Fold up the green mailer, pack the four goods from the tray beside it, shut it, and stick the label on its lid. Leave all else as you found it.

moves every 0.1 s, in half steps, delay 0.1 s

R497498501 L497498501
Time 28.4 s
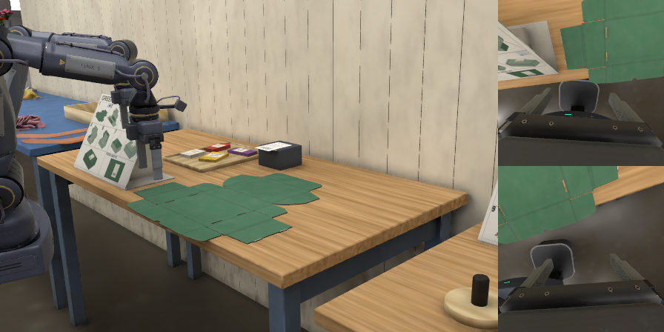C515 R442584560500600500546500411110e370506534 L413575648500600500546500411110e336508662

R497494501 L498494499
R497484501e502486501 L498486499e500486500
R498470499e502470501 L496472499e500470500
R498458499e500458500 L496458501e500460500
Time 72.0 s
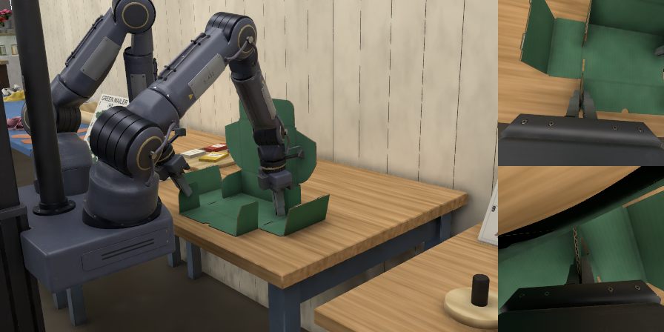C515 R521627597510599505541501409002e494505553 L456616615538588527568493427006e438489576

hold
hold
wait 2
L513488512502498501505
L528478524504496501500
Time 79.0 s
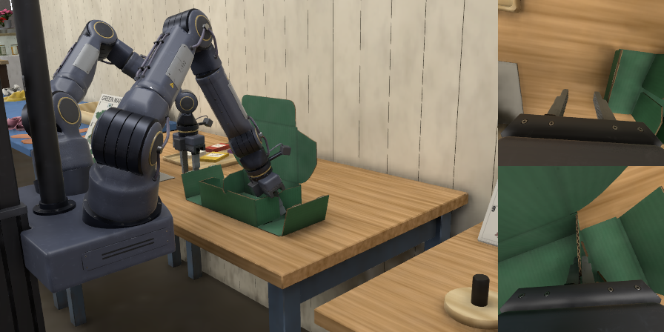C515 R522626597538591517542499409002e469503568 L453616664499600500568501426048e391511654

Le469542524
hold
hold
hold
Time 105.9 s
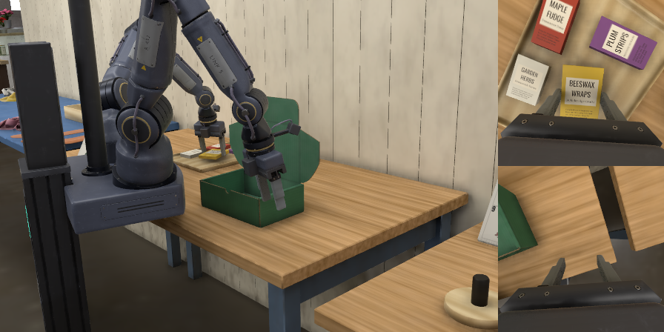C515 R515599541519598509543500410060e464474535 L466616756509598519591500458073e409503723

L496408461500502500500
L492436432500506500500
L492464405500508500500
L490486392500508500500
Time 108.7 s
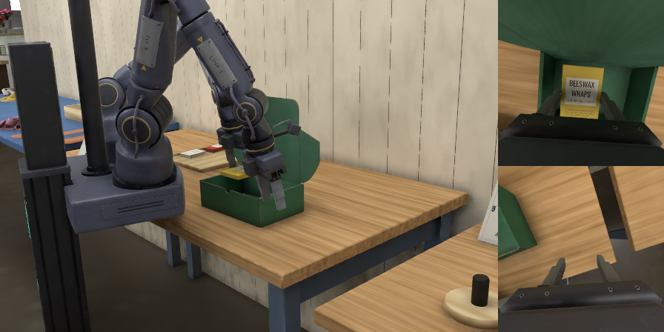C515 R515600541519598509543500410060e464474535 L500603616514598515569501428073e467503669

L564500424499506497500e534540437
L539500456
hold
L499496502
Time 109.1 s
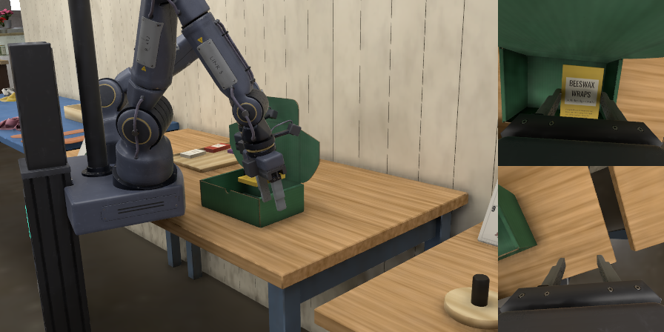C515 R515600540519598509543500410060e464474535 L510603606515598514567500426073e471509660

L497498503500500500500
hold
L497506501
L497536501
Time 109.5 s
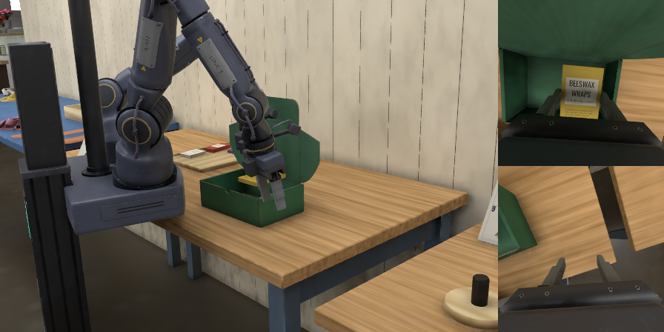C515 R515600541519598509543500410060e464474535 L510603606515598514567500426073e471509660

L497572503500502500500
L497590503
L497586501e525550487
L497558501
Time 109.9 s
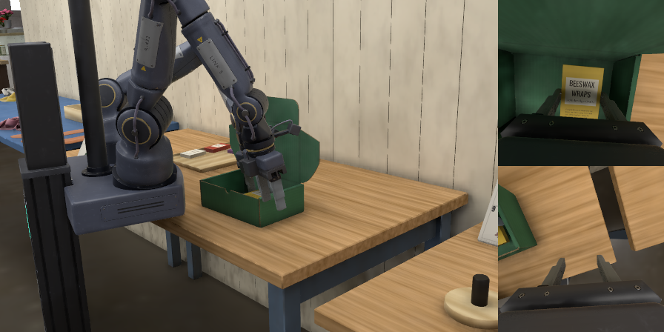C515 R515600540519598509543500410060e464474535 L510621606515598514566501425073e476518657

L497530501
L497514501
L497512501500500500510
L497508501
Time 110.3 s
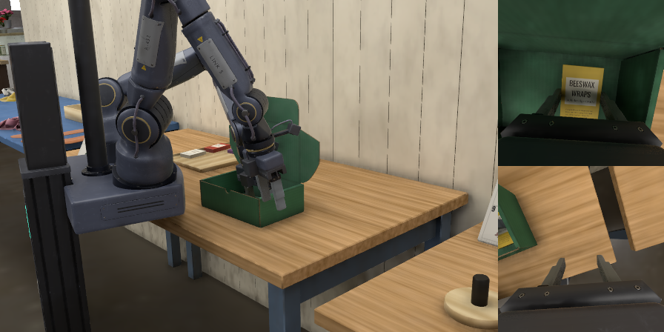C515 R515600541519598509543500410060e464474535 L509626606515598514566501425073e478521656

hold
hold
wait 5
L495498503
hold
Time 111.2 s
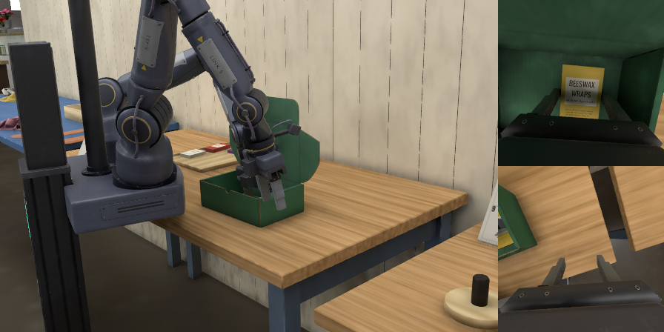C515 R515600541519598509543500410060e464474535 L509626606515598514566501425083e478521656

L497500501
hold
L498492499
L497452501
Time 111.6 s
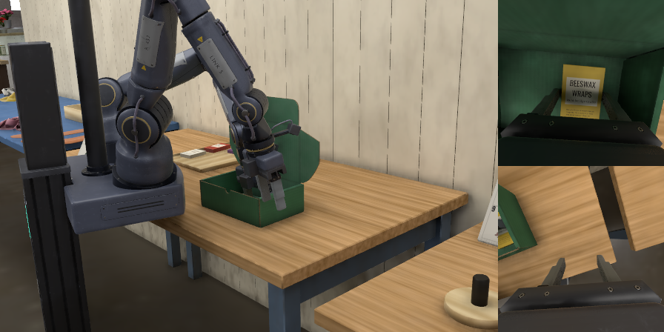C515 R515600541519598509543500410060e464474535 L509627607515598514566501425083e478521656

L497410501
L494390506e470440530
L484396518500498500494e467444538
L463422543500494500500e461444551
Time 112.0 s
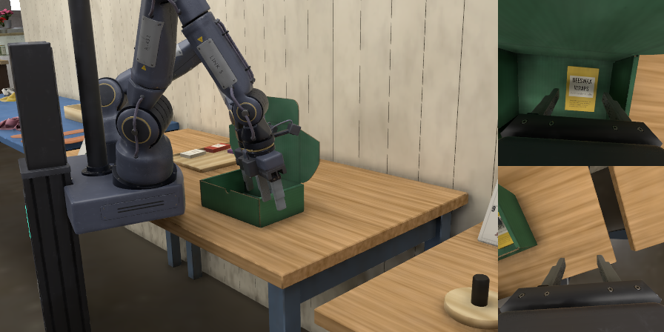C515 R515600541519598509543500410060e464474535 L508608607515598514566500425083e471509662

L442452566500492500500e456446560
L431480581500490500500e455454563
L427496584500488500494e454462561
L424502587501488503500e450466560
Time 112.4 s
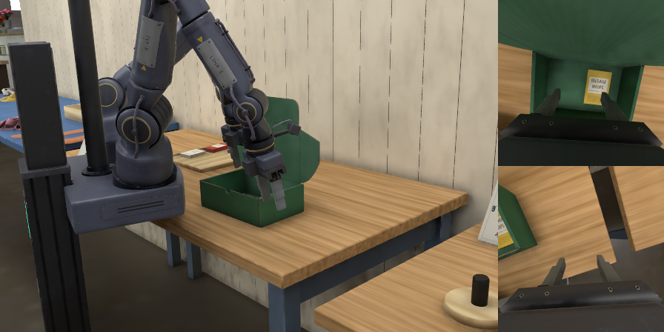C515 R515600541519598509543500410060e464474535 L496599621515598515571499430072e461498675

L425502585501488503495e447468557
L424502587500488500500e441466555
L425504585500490500500e438468552
L425504585499490502500e433470548
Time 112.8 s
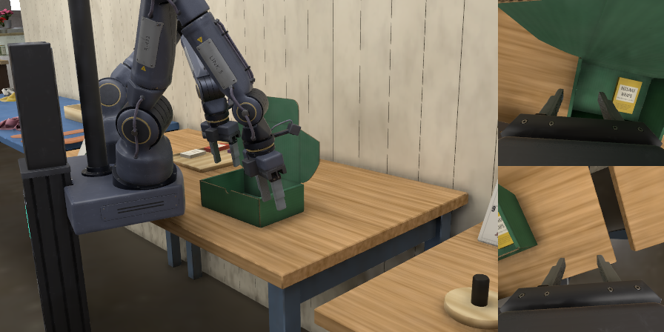C515 R515599541519598509543500410060e464474535 L481600640514598516577500436066e448491687

L426502584499488502500e427472544
L429500587502486501500e422472541
L433502592502484501500
L456502599500480500500
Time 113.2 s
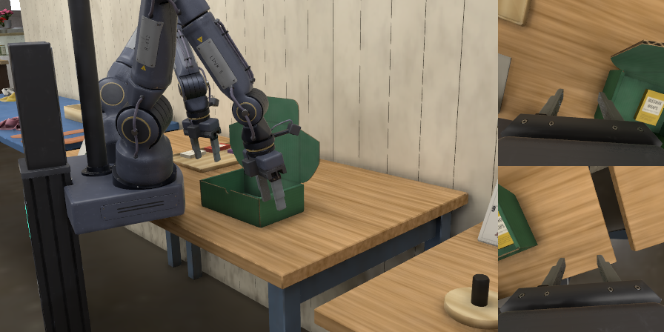C515 R515600541519598509543500410060e464474535 L465601658512598517582500443066e431485696

L482500603500472500500
L507500605500466500500
L525498602502464501500
L533498601502462501500
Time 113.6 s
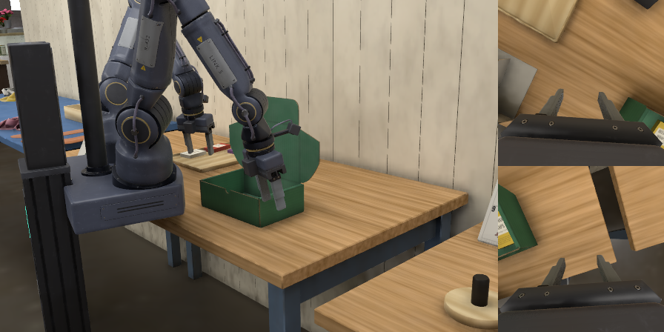C515 R515599541519598509543500410060e464474535 L463601680508598519593500462066e419483701

L535498603500460500500
L533498603500460500500e495520528
L533498601502462501500e501524530
L534498599503462499500
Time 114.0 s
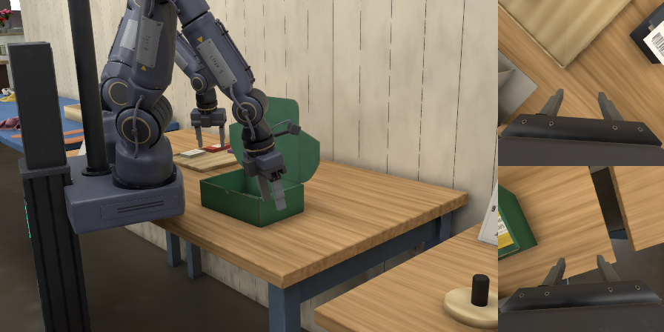C515 R515600541519598509543500410060e464474535 L471601702501598520600501490066e418487706

L534498599501462498500
L533498603500462500500
L532500598502464501500
L533500596503462499500
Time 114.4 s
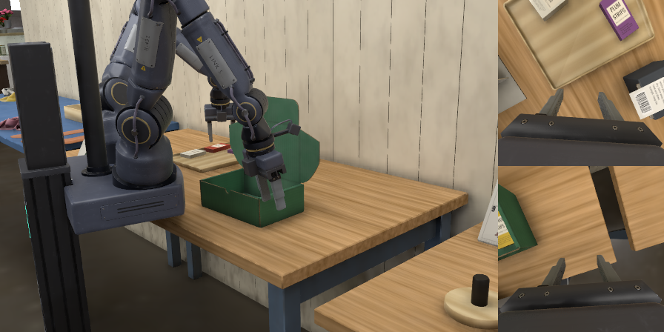C515 R515599541519598509543500410060e464474535 L478601724495598520598501519066e422493712

L535500597503462499500
L534502599500462500500e532550531
L533508601500462500500e536560532
L532514598503462499500e542566528
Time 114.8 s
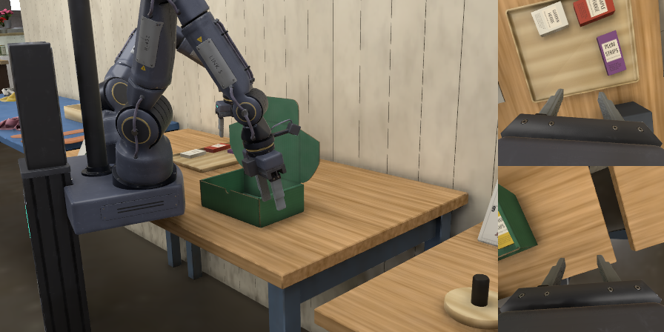C515 R515599541519598509543500410060e464474535 L485601745490598517589501546066e429504718

L535518597503464499500
L533520594503464499500
L533520590503466499500
L521512559503478499500
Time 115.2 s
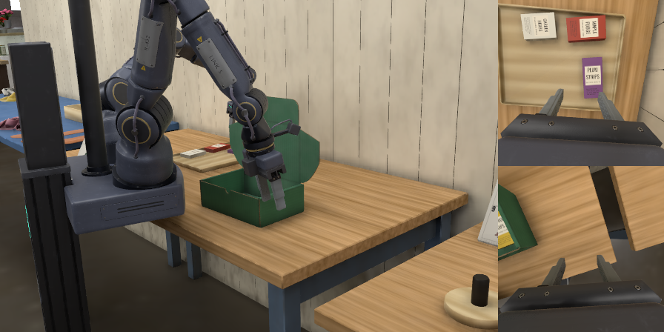C515 R515599541519598509543500410060e464474535 L493606766485598515573501569066e440521722

L508502521503492499500
hold
hold
L499500497500500500500
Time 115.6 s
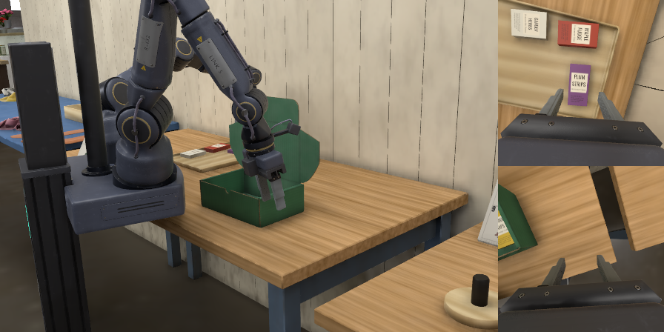C515 R515599541519598509543500410060e464474535 L494607771485598514568500573066e441524722

hold
L496510499
L489534501
L485554502
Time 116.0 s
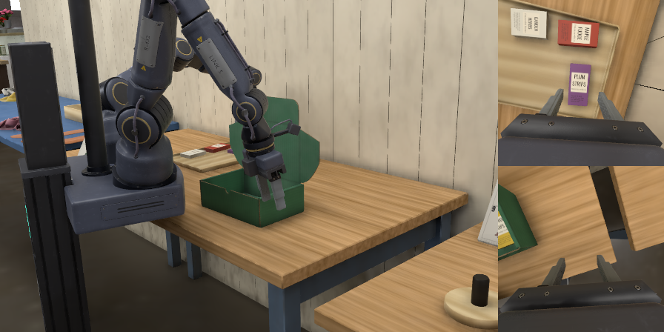C515 R515599541519598509543500410060e464474535 L494609771485598514568500573066e441526723

L487562500
L494556500
L496542499
L498526499
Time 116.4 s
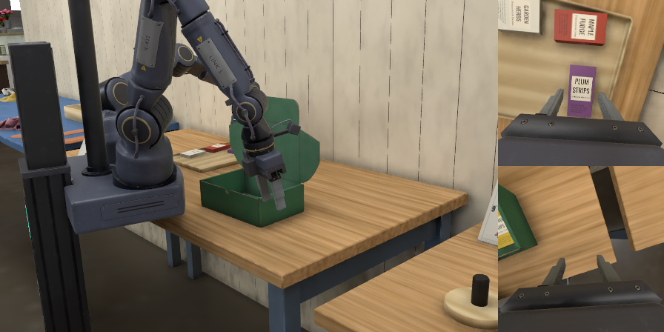C515 R515599541519598509543500410060e464474535 L492621772484598514568500573066e442531724

L498520499
L499516497
hold
hold
